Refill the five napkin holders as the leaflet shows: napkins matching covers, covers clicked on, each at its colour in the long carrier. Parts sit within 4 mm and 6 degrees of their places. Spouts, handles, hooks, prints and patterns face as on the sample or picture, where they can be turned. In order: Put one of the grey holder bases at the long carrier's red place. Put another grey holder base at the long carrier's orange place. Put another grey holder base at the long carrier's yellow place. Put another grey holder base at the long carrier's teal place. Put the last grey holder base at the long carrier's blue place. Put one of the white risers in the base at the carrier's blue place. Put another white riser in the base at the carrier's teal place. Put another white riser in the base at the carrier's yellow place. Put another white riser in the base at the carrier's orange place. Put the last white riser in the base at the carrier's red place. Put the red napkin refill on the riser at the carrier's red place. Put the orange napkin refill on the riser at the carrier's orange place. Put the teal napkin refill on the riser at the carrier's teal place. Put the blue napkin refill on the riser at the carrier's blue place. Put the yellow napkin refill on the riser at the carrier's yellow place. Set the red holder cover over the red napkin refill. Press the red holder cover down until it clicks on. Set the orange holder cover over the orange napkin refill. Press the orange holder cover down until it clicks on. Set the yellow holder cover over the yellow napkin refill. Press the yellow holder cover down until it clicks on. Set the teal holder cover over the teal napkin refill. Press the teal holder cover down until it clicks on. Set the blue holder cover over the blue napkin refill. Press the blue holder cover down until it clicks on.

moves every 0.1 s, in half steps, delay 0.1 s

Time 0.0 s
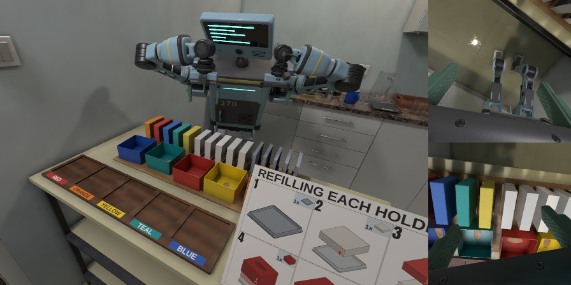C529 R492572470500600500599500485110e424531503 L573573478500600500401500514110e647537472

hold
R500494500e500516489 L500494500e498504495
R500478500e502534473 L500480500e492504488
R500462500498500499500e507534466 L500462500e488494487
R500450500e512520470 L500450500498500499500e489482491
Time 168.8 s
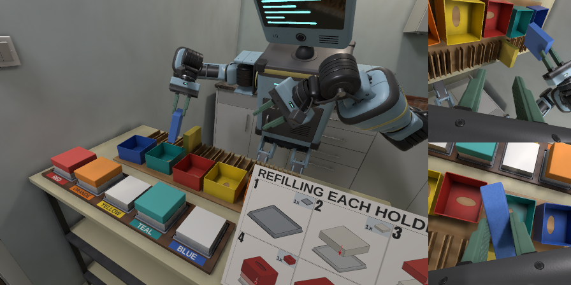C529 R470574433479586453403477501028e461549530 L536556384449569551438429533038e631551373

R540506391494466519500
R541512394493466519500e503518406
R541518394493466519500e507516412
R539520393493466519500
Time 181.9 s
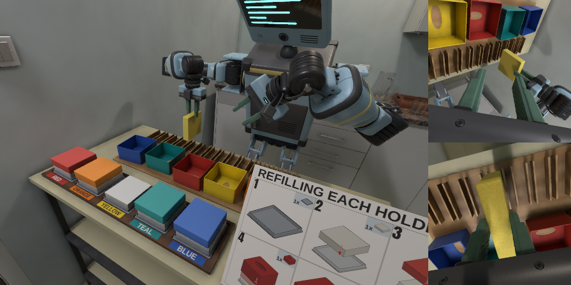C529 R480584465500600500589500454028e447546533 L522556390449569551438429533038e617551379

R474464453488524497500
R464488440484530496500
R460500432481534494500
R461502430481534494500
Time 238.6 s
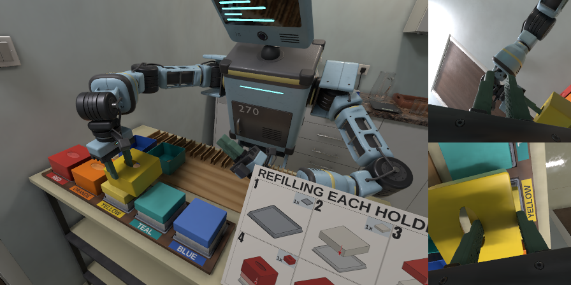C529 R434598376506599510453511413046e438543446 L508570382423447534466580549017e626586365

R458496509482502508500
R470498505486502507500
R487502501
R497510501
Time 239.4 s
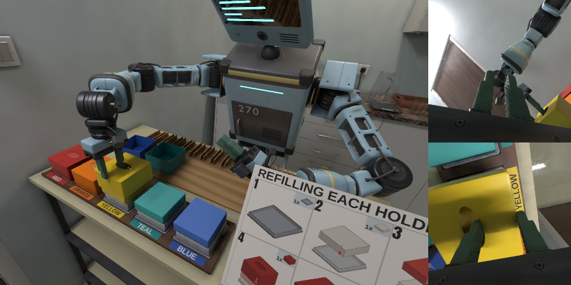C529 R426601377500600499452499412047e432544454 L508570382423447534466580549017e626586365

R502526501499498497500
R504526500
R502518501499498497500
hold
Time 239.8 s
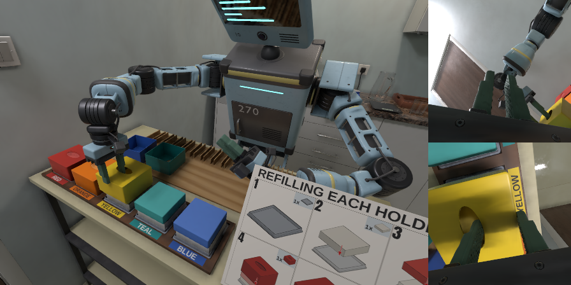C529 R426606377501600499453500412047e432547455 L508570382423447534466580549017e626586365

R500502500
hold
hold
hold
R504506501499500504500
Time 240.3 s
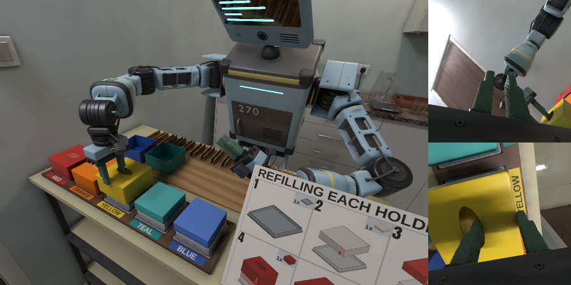C529 R426607377501600499453500412046e432547455 L508570382423447534466580549017e626586365

R507514503497498507500
R509520504498500510500e496498505
R507520503498500510500e497496507
R504524501
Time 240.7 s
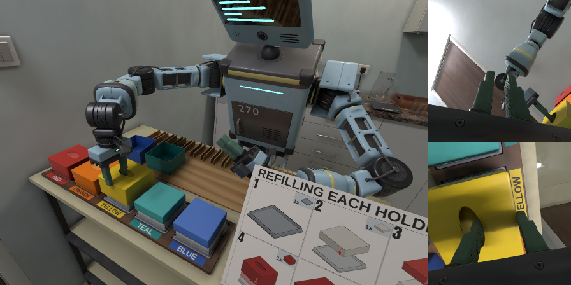C529 R428609378497600498454497411047e432547456 L508570382423447534466580549017e626586365

R499530502
R494514498
R491504496
R489508496503500493500
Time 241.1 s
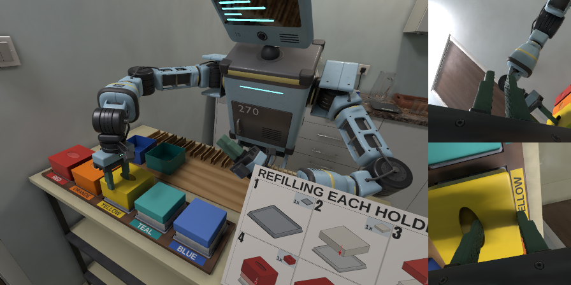C529 R428613378494600497454494411046e431548456 L508570382423447534466580549017e626586365

R489514496505500487500
R496514499
R502510501
R504510501500500500500
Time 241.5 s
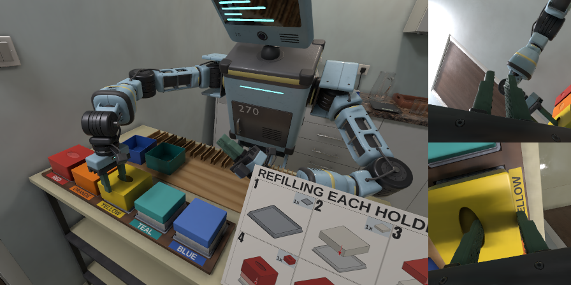C529 R426614377501600499454500411046e433550454 L508570382423447534466580549017e626586365

R504510501
hold
hold
R504500501
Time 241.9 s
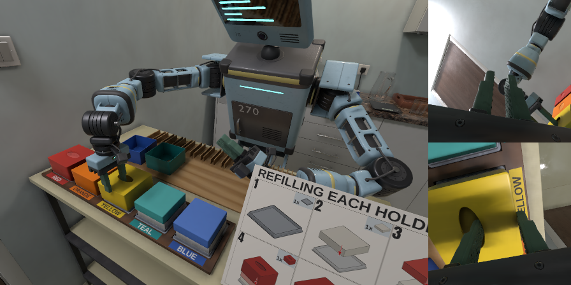C529 R426614377500600499454499411046e433550454 L508570382423447534466580549017e626586365

R504490501499500502500
R506482500497500507500
R511478500495500513500
R510492502
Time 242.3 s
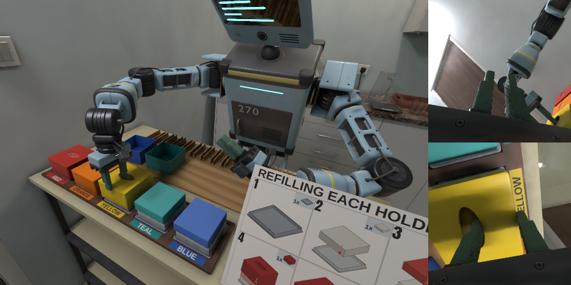C529 R427612377497600498454496411046e432549455 L508570382423447534466580549017e626586365

R502508501
R494512500
R489508496
R489508496502500494500
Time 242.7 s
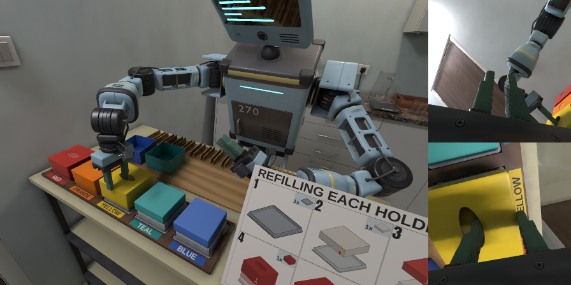C529 R427613377494600497454494411046e432548456 L508570382423447534466580549017e626586365

R493514497504500489500
R498514499504500491500
R502510501
hold
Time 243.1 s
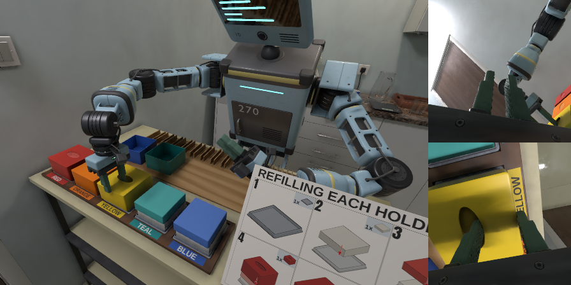C529 R426614377500600499454499411046e433550453 L508570382423447534466580549017e626586365

hold
R502510501
hold
R502508501
R502500501
R500492500501500498500
R494486500503500493500
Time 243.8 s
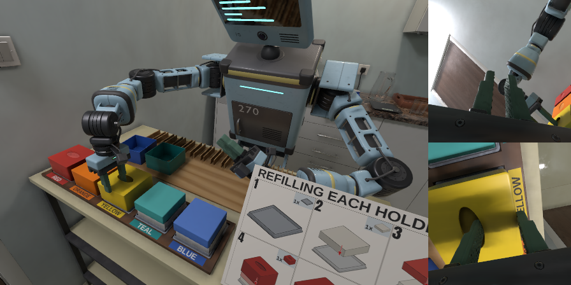C529 R426614377500600499454499411046e433550454 L508570382423447534466580549017e626586365

R487484499503502486500
R489498500
R497510501501500496500
R508512501
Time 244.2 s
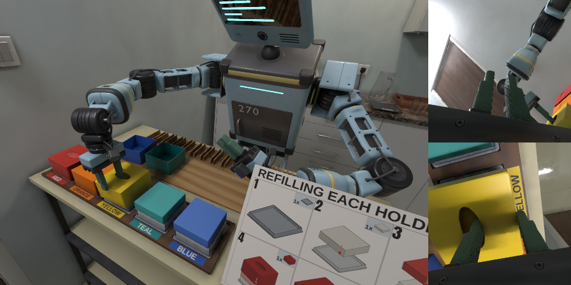C529 R424612377507600501453504412046e434550452 L508570382423447534466580549017e626586365

R514506503499500502500
R513506505497500507500
R509506504497500514500
R504508501
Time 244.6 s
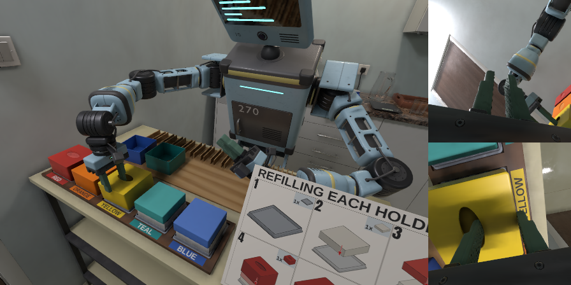C529 R426614377505600500453502412046e433550453 L508570382423447534466580549017e626586365

R498506499
R496506499
R498504499499500502500
hold
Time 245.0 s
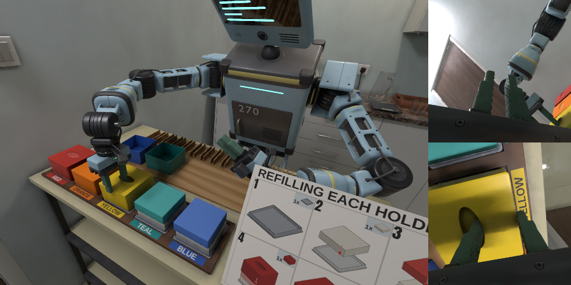C529 R426615378501600500453500412046e433550454 L508570382423447534466580549017e626586365

hold
R500500500500500500510
R500500500500500500505
hold
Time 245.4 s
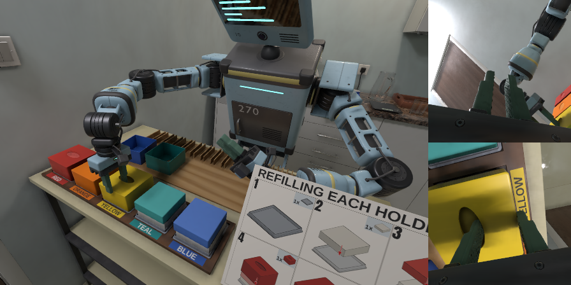C529 R426616378500600499453499412052e433550454 L508570382423447534466580549017e626586365

hold
R500498500
R503490503
R505480509
R515484528
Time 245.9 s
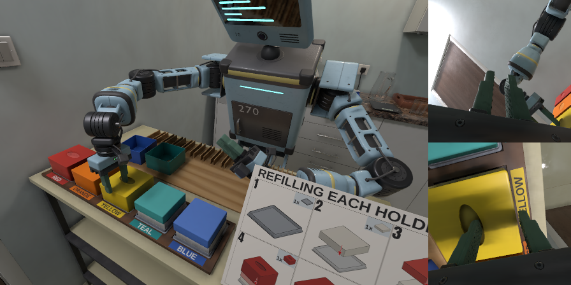C529 R427615378500600499453499412051e432550455 L508570382423447534466580549017e626586365

R522494541502500501500
R519506538 L500500500
R513512522
R505518509
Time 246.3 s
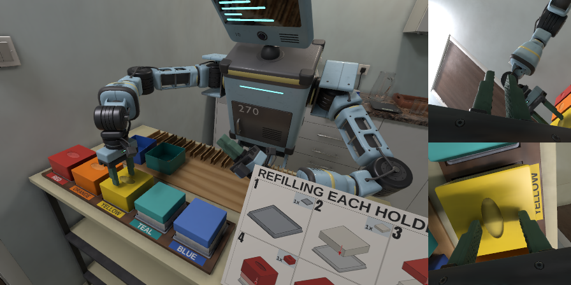C529 R430613384500600499453499412051e429549461 L508570382423447534466580549017e626586365

R502516501
R500516500e501500496
R500520500
R498526499
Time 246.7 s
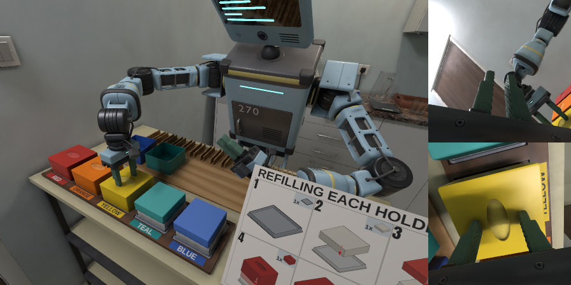C529 R431615386500600500453500412052e429549462 L508570382423447534466580549017e626586365

R498530499
hold
R500532500
hold
hold
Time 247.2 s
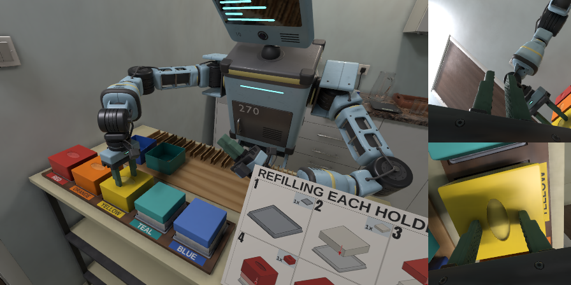C529 R431615386500600500453500412052e429549461 L509570382423447534466580549017e626586365

R500520500
R500506500
R501480498500500500500
R506450496
R525428486
